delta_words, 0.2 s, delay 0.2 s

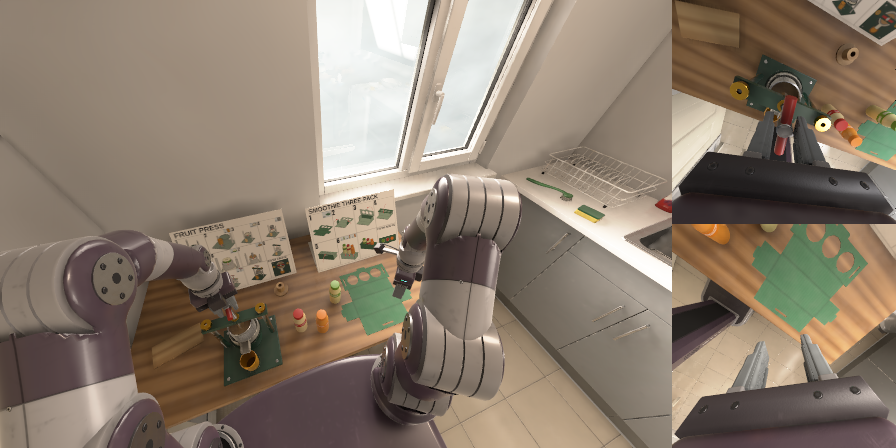R 199 634 356, 0 100 -1, 38 1 93, 46. L -310 619 282, 1 100 1, 84 -1 54, 30. Base. Camera 881, 0 71 71, 100 0 0

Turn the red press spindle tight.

R right 0 L up 7 away 1 tipaway 0
